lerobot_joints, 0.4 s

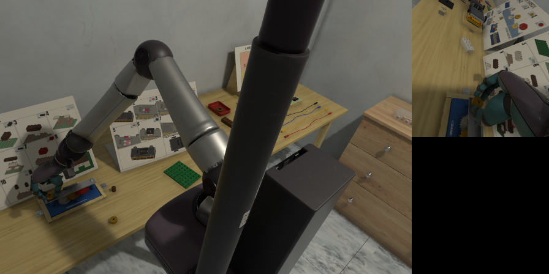R joints 1 64 30 91 40 8 -96, 536 279 833, -1 2 -100, 41 91 1, 17, tips 15 30 124, 24 62 125, 6 62 125, -10 42 57, -21 41 52. Torso joints 751. Base. Camera -192 380 1621, 53 -59 -61, -66 -74 14
{"j1.pos": 1.0, "j2.pos": 64.4, "j3.pos": 29.6, "j4.pos": 91.4, "j5.pos": 40.0, "j6.pos": 8.0, "j7.pos": -96.4, "grip.pos": 18, "thumb_x.pos": 15.1, "thumb_y.pos": 30.3, "thumb_z.pos": 123.8, "index_x.pos": 23.8, "index_y.pos": 62.5, "index_z.pos": 125.1, "middle_x.pos": 5.6, "middle_y.pos": 62.1, "middle_z.pos": 124.8, "ring_x.pos": -10.2, "ring_y.pos": 42.0, "ring_z.pos": 56.8, "little_x.pos": -21.5, "little_y.pos": 40.8, "little_z.pos": 51.6, "t1.pos": 751.0, "forward.pos": 0.0, "left.pos": 0.0, "turn_left.pos": 0.0}

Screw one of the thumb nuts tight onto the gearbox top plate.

{"j1.pos": -2.0, "j2.pos": 68.2, "j3.pos": 43.4, "j4.pos": 98.7, "j5.pos": 60.1, "j6.pos": -47.4, "j7.pos": -64.7, "grip.pos": 3, "thumb_x.pos": 16.7, "thumb_y.pos": 48.1, "thumb_z.pos": 117.7, "index_x.pos": 22.0, "index_y.pos": 52.8, "index_z.pos": 122.0, "middle_x.pos": 5.5, "middle_y.pos": 53.9, "middle_z.pos": 121.6, "ring_x.pos": -10.6, "ring_y.pos": 42.3, "ring_z.pos": 56.5, "little_x.pos": -21.1, "little_y.pos": 40.9, "little_z.pos": 51.4, "t1.pos": 749.2, "forward.pos": 0.0, "left.pos": 0.1, "turn_left.pos": 0.0}
